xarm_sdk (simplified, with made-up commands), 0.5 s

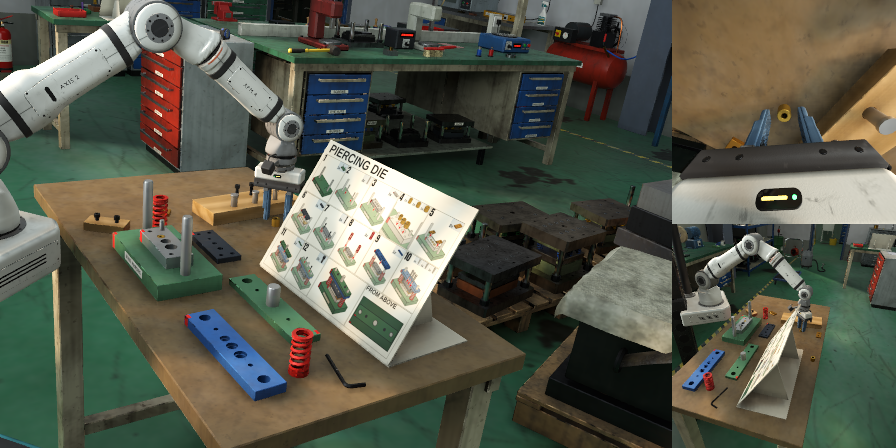R 530 -430 26, 0 -1 -100, -11 99 0, 38. Base. Camera -962 -976 652, 90 24 -37, 30 -95 11
arm.set_servo_cartesian([529.5, -429.8, 26.2, -179.7, -0.2, -173.9])
arm.set_gripper_position(290)
base.move(0.0, 0.0, 0.0)

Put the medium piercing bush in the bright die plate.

arm.set_servo_cartesian([529.5, -429.1, 26.8, -180.2, -0.3, -173.9])
arm.set_gripper_position(0)
base.move(0.1, 0.0, 0.0)
